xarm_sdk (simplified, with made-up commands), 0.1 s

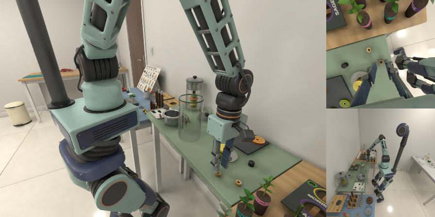R 214 -375 835, 1 -1 -100, -94 34 -1, 30. Base. Camera -177 -501 1205, 65 64 -40, 69 -72 -3
arm.set_servo_cartesian([213.6, -374.9, 834.5, -179.4, -0.2, -109.8])
arm.set_gripper_position(186)
base.move(0.0, 0.0, 0.0)

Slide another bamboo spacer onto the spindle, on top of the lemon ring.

arm.set_servo_cartesian([213.9, -372.2, 819.5, -179.4, -0.2, -109.9])
